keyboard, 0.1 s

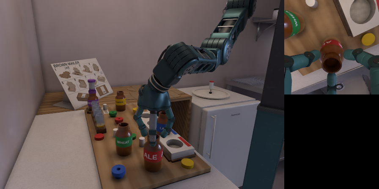R 35 276 497, 0 100 1, 81 1 -59, 50, tips 0 -32 152, 29 17 152, -29 17 152. Base. Camera 1314, 0 28 96, 100 0 0

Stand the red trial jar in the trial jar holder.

> x7 thumb 0 2 0 index -2 -1 0 middle 2 -1 0
